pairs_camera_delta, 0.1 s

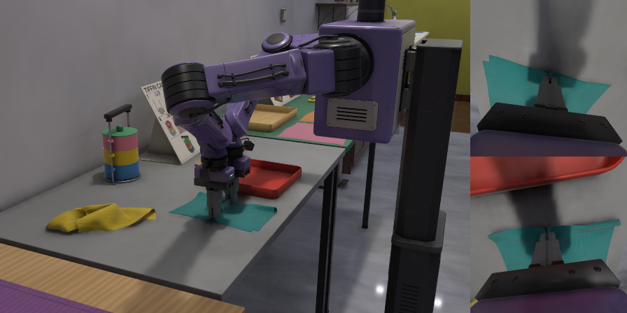R -11 115 1460, -1 95 31, 92 13 -38, 5. L -54 144 1368, 0 95 30, -92 -13 38, 3. Base. Camera 577, 1 -95 -30

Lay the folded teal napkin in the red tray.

R: position x=+1 y=-32 z=-10 grip=-5 | L: position x=+1 y=-32 z=-10 rotation rx=-0.2 ry=+0.0 rz=-0.1 grip=-2 | base forward=+0 left=+0 turn_left=+0.0
